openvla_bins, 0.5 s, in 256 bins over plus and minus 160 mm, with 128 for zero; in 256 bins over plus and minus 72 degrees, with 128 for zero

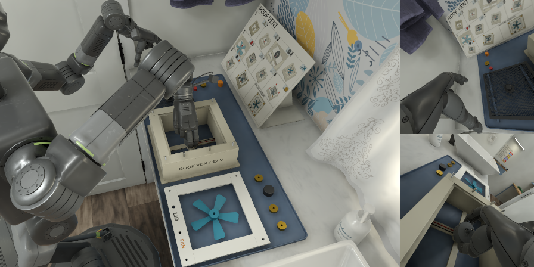R -31 13 1042, -1 68 74, 16 73 -67, 45, tips 15 15 124, 24 75 125, 6 74 125, -10 43 56, -22 42 51. L -188 -281 1171, -2 68 73, -80 43 -42, 96, tips 15 12 123, 24 -105 124, 6 -106 125, -10 -40 66, -22 -39 60. Base. Camera 822, 2 -68 -74

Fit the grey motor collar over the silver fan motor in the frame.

128 128 128 128 128 128 151 128 122 128 128 135 128 128 136 128 128 127 131 128 127 130 128 128 128 128 128 128 255 128 128 128 128 128 128 128 128 128 128 128 128 128 128 128 128 128 128
